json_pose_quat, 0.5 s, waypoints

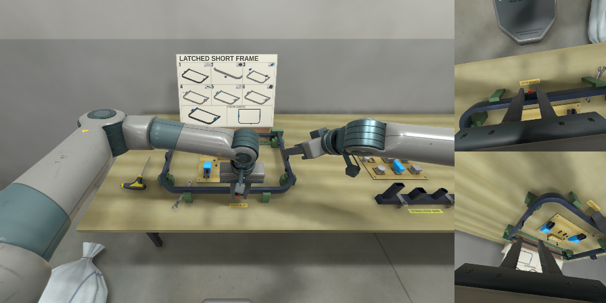R 605 -232 172, 61 29 -74, -42 91 0, 41. L 491 -44 61, 8 0 -100, 0 100 0, 31. Base. Head 0 45. Camera 132 -2 638, 71 0 -71, 0 -100 0
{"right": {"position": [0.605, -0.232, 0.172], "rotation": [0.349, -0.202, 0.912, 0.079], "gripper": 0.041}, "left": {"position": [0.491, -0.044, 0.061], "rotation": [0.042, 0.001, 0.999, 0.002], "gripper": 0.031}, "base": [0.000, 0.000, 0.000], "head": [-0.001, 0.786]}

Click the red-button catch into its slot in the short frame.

{"right": {"position": [0.607, -0.232, 0.171]}, "left": {"position": [0.492, -0.043, 0.059], "rotation": [0.050, -0.004, 0.999, 0.003], "gripper": 0.021}, "base": [0.001, 0.000, 0.000]}
